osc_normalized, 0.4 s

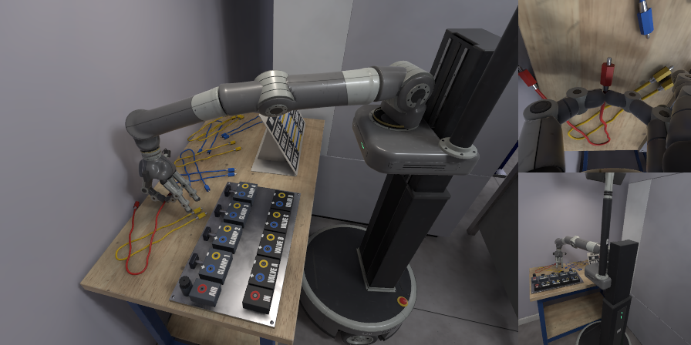R 809 148 53, -5 15 -99, -99 13 7, 0, tips 0 -12 160, 30 102 174, 0 10 162, -30 97 175. Base. Camera 430 793 747, 6 -76 -65, -100 -6 -2

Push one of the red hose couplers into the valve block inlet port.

[-0.177, 0.150, 0.064, 0.000, 0.000, 0.000, 1.00, 0.000, 0.016, -0.010, 0.000, -0.007, 0.004, 0.000, -0.019, -0.013, 0.000, 0.000, 0.000, 0.000, 0.000, 0.000]
